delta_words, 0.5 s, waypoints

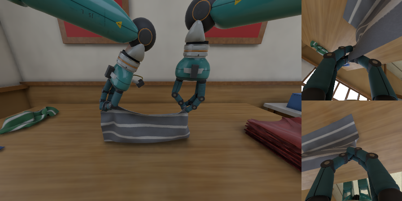R 115 119 312, 0 99 14, 97 3 -22, 0, tips 0 -6 145, 12 -4 143, -12 6 147. L -146 123 311, -53 84 9, 45 37 -81, 0, tips 0 3 144, 12 -5 148, -12 -3 146. Base. Head 0 18. Camera 1087, 0 31 95, 100 0 0

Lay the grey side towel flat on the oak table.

R right 2 down 38 near 53 tipnear 5t500510495i500497498m500488494 L down 38 near 53 tipnear 4 cw 1 tipright 1t500475484i500525486m500520488 B500500500
